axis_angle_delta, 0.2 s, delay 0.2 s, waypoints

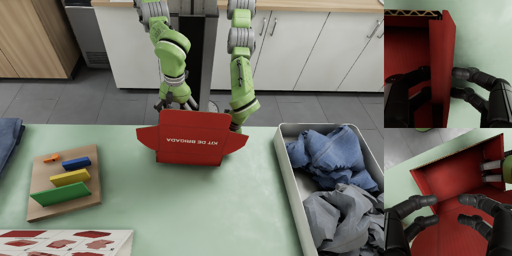R 614 -57 984, 6 2 -100, 35 94 4, 30, tips 18 -23 130, 18 23 131, -18 23 131, -18 -23 131. L 624 101 814, 0 -22 -97, 1 97 -22, 6, tips 18 12 128, 18 -11 127, -18 -11 129, -18 11 128. Base. Camera 1146 -26 1590, -62 3 -78, 1 100 3

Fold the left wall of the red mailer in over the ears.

right position: 0.5 0.1 6.6; rotation: 0.11 -0.15 -0.98 35.3; gripper: 2.9; thumb: 0.0 0.0 0.0; index: 0.0 0.1 0.0; middle: 0.0 -0.1 0.0; ring: 0.0 0.1 0.0
left position: -0.1 0.0 -0.6; rotation: -0.27 0.53 0.80 0.9; gripper: 0.0; thumb: 0.0 -0.2 -0.1; index: 0.0 0.6 -0.2; middle: 0.0 0.9 -0.4; ring: 0.0 -0.8 -0.3
base: 0.0 0.0 0.0
